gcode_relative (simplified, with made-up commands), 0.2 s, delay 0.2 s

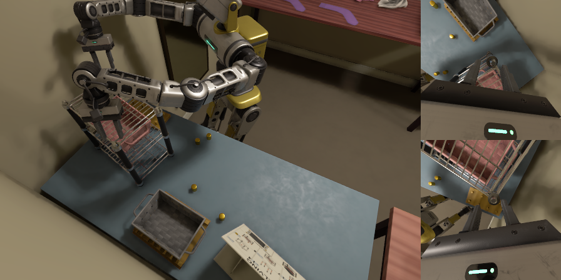R 540 -128 363, 9 26 -96, 94 -35 -1, 44. L 600 245 371, 10 24 -96, 93 -37 0, 44. Base. Camera 505 795 986, -24 -51 -82, -89 45 -2

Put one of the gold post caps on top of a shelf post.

T1 G91 G1 X-36.4 Y24.1 Z-12.4 A3.3 B2.7 C6.3 S40.3
T2 G91 G1 X-23.5 Y21.0 Z-16.4
